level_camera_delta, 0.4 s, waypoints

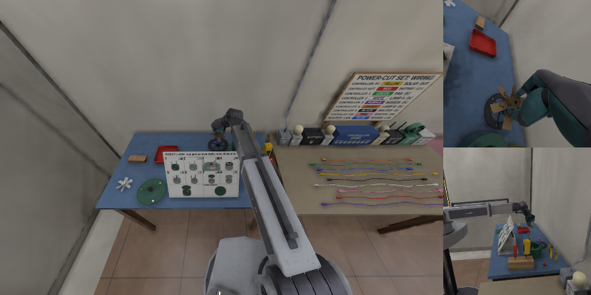R -20 658 662, 8 99 11, -81 0 59, 2, tips 16 31 122, 16 64 123, 7 32 70, -8 29 64, -17 31 56. Base. Camera 893, 0 77 64, 100 0 0

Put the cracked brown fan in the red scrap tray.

R500500500500500500498t501512496i502487497m500500500r500500499l500500500 B473592499
